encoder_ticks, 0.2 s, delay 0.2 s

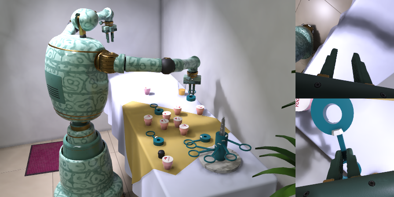R joints 93 46 -96 57 -115 92 -50, 604 -418 89, 1 0 -100, -55 83 0, 9. L joints 117 45 -97 62 142 -125 146, 596 382 306, 0 -1 -100, 100 -9 0, 30. Torso joints 274. Base. Camera -912 -1514 928, 64 64 -43, 70 -72 -2
3105,2569,953,2698,734,3093,1484,9,3381,2556,947,2753,3666,631,3708,30,274,0,0,2048

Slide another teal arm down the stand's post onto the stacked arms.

3230,2650,947,2721,684,3256,1769,0,3380,2557,947,2753,3666,631,3708,30,274,0,0,2048
